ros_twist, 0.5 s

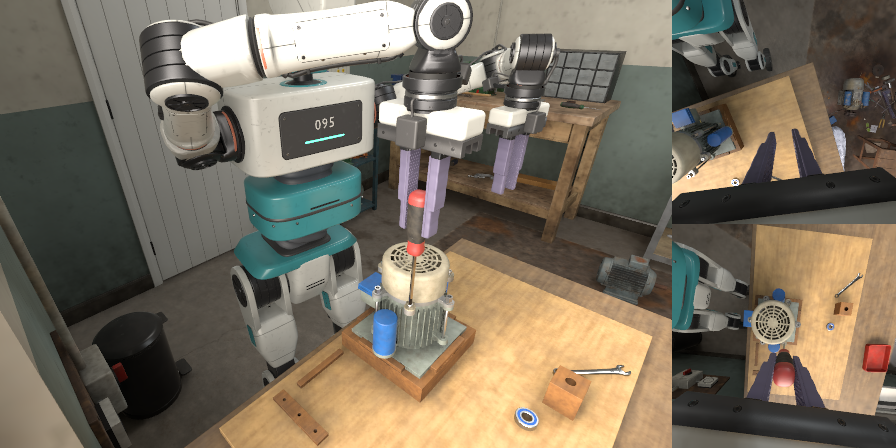R 481 -57 330, 0 0 -100, 99 14 0, 29. L 400 289 270, 0 0 -100, 0 100 0, 30. Base. Camera 808 -420 597, -73 49 -49, 57 82 -2

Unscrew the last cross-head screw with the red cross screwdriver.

right_twist: {linear: {x: -0.003, y: -0.003, z: 0.000}, angular: {x: -0.01, y: 0.01, z: 1.98}}
right_gripper: {position: 0.000}
left_twist: {linear: {x: 0.000, y: 0.000, z: 0.000}, angular: {x: 0.00, y: 0.00, z: 0.00}}
left_gripper: {position: 0.030}
cmd_vel: {linear: {x: 0.000, y: 0.000}, angular: {z: 0.000}}
